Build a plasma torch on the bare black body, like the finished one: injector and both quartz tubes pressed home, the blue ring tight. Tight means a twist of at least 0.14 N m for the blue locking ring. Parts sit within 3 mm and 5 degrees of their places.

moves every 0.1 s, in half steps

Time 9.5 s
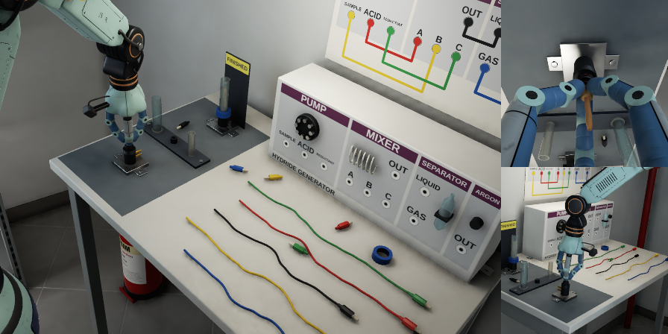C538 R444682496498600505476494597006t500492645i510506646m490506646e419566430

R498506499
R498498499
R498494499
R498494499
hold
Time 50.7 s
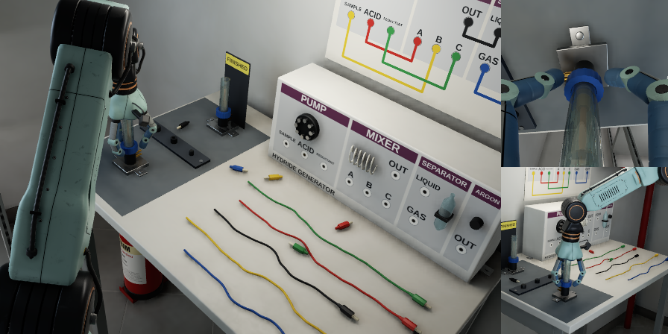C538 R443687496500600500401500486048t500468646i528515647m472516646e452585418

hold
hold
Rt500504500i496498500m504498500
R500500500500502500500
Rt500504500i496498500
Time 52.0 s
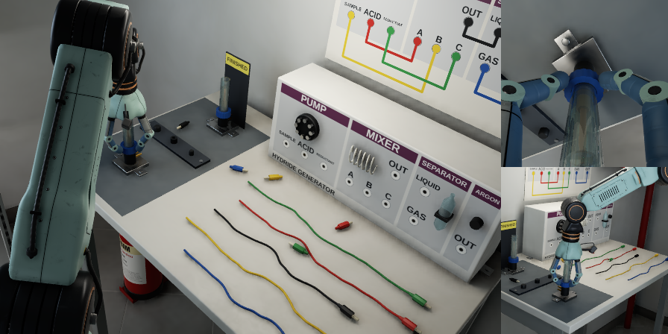C538 R443687496501600500408501539035t500474646i522512646m479513646e452586419

R500500500501608503500t500513495i484491492m516490492
R500500500501608503500t500514494i482490491m518489491
R499500497500608500500t500515494i481489491
R499500497500608500500
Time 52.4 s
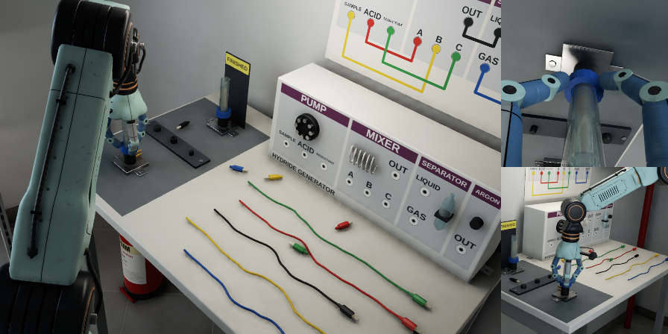C538 R444687496500600500467500594034t500475646i521512646m479513646e452586419

R498500499502608501500m519488490
R499500497502608501500
R499500497501608503500
R498500499499608502500m518489491
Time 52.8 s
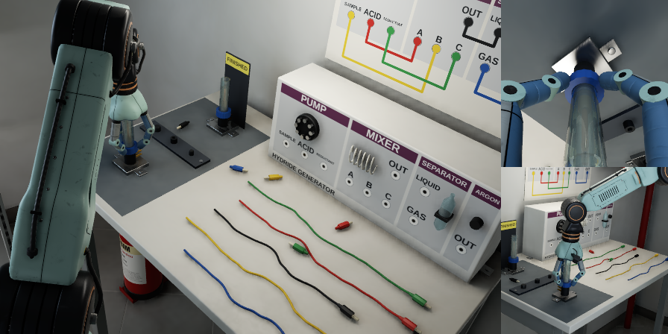C538 R444687496500600500547500588034t500475646i521513646m479514646e452586419

R498500499500608500500
R498500499500608500500
R496500498502606501500m519488490
R498500499502608501500
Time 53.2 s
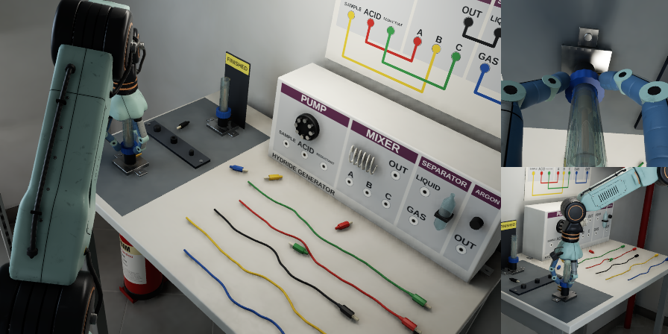C538 R444687496500600500597500526034t500475646i522513646m479514646e452586419

R498500499502608501500
R498500499499608502500
R496500498499608502500
R497500501502608501500
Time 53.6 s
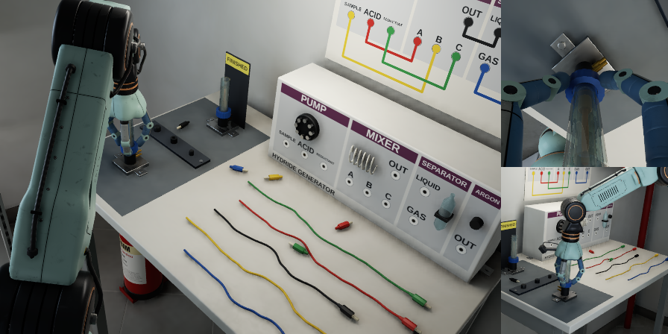C538 R444687496499600500585500447034t500475646i522512647m480514646e452586419

R497500501502604501500
R497500501500584500500i480490490m517487491
R497500501500562500500
R497500501500534500500
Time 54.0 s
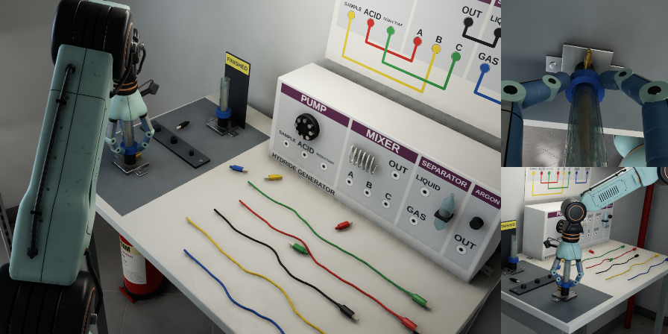C538 R443687496500600500536500407034t500475646i522513647m480514646e452586419

hold
hold
Rt500510496i484492493m513491494
Rt500503499i494497498m505497498
R498500499500496500500t500499500i501500500m499500500
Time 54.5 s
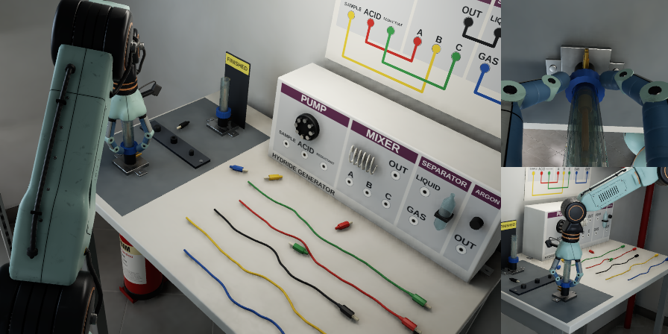C538 R443687496500600500531500405036t500474646i523513647m479514646e452586419

R498500499500492500500t500497500i503501500m497501500
R497500501500476500500t500496500i504502500m496502500
R498500499500454500500
R500500500500426500500
